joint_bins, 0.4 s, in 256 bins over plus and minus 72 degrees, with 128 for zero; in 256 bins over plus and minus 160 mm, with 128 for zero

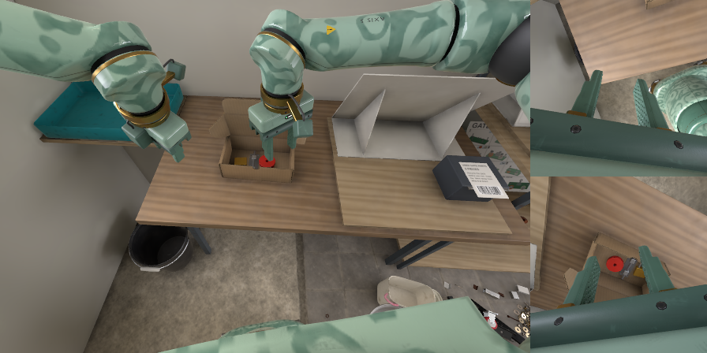R joints 105 26 -100 101 -118 101 19, 469 -94 223, 2 -4 -100, -41 91 -5, 49. L joints 129 25 -127 112 -107 73 17, 484 134 243, 25 9 -96, -66 -71 -24, 40. Torso joints 320. Base. Head -9 54. Camera 144 -11 586, 58 -9 -81, -15 -99 0

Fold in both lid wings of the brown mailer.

139 136 120 146 114 121 109 93 129 128 128 129 128 128 128 92 128 128 128 128 128 128
